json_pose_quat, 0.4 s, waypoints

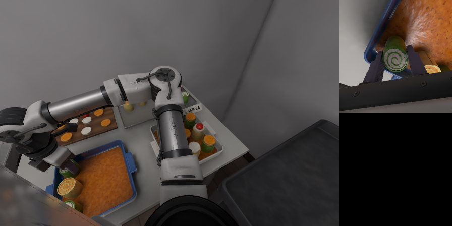R 293 425 52, -1 -1 -100, 6 -100 1, 41. Base. Head 22 45. Camera 245 31 510, 66 26 -71, 37 -93 0
{"arm": {"position": [0.293, 0.425, 0.052], "rotation": [0.003, 1.000, 0.031, -0.003], "gripper": 0.041}, "base": [0.000, 0.000, 0.000], "head": [0.384, 0.786]}

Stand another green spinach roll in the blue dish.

{"arm": {"position": [0.293, 0.424, 0.053], "gripper": 0.066}}
